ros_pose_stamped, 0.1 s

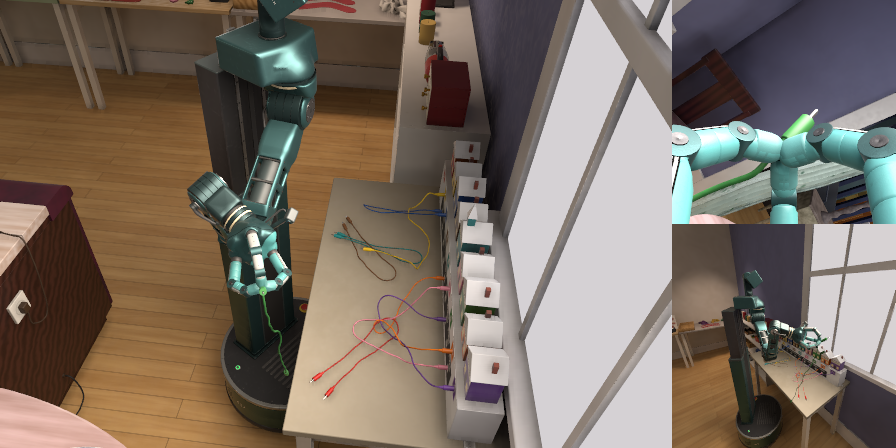R 458 -470 594, 82 -56 -5, -47 -73 49, 0, tips 0 -10 137, 5 3 135, -9 5 137. Base. Camera 939 -867 1309, -47 57 -67, 77 64 2
pose: {position: {x: 0.4580, y: -0.4701, z: 0.5944}, orientation: {x: 0.726, y: -0.031, z: 0.584, w: 0.363}}
gripper: {position: 0.0004}
thumb: {thumb_x: 0.0000, thumb_y: -0.0098, thumb_z: 0.1369}
index: {index_x: 0.0046, index_y: 0.0027, index_z: 0.1349}
middle: {middle_x: -0.0089, middle_y: 0.0052, middle_z: 0.1371}
base: {forward: 0.0000, left: 0.0000, turn_left: 0.000}

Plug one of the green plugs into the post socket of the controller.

pose: {position: {x: 0.4936, y: -0.4159, z: 0.6153}, orientation: {x: 0.716, y: 0.004, z: 0.607, w: 0.345}}
gripper: {position: 0.0000}
thumb: {thumb_x: 0.0000, thumb_y: -0.0018, thumb_z: 0.1309}
index: {index_x: -0.0024, index_y: -0.0013, index_z: 0.1289}
middle: {middle_x: 0.0011, middle_y: -0.0008, middle_z: 0.1291}
